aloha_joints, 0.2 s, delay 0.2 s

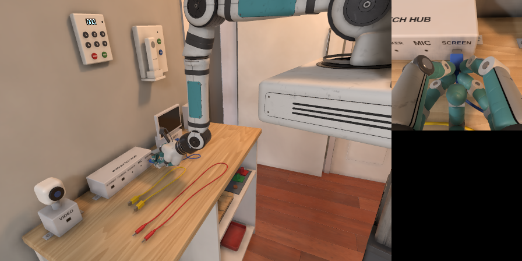R joints -10 76 100 -8 -53 147, 670 136 38, 79 25 -56, -28 -67 -69, 15, tips 0 -17 145, 19 -5 147, 6 6 144, 13 -17 94, -8 -4 145. Torso joints 868. Base. Camera -38 570 512, 67 -63 -39, -71 -70 -9
[-0.174, 1.331, 1.749, -0.141, -0.918, 2.567, 0.09, 0.000, -0.017, 0.145, 0.019, -0.005, 0.147, 0.006, 0.006, 0.144, 0.013, -0.017, 0.094, -0.008, -0.004, 0.145, 0.868, 0.000, 0.000, 0.000]

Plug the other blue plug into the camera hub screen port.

[-0.175, 1.328, 1.737, -0.142, -0.905, 2.569, 0.09, 0.000, -0.016, 0.145, 0.017, -0.004, 0.146, -0.006, -0.007, 0.132, 0.013, -0.017, 0.093, 0.007, 0.003, 0.135, 0.868, 0.000, 0.000, 0.000]
